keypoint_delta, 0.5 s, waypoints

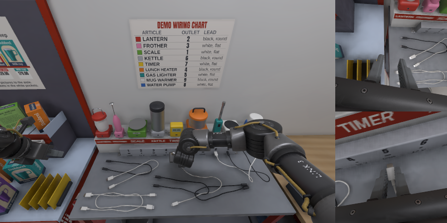R 63 650 471, -1 82 57, 100 0 2, 16. L -429 447 345, 10 86 51, 98 0 -19, 30. Base. Head -3 36. Camera 694, 0 59 81, 100 0 0

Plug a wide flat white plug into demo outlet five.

R499501527515500501484500501 L499500499 B500500500
